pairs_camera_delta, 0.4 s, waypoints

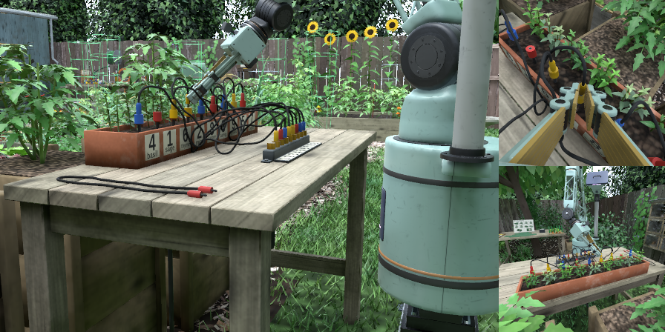R -157 -205 1494, -68 73 -7, -29 -18 94, 11. Camera 228, 1 -98 -18

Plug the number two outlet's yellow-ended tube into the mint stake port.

position x=+0 y=+6 z=+1 rotation rx=-0.1 ry=+0.7 rz=-0.3 grip=-11
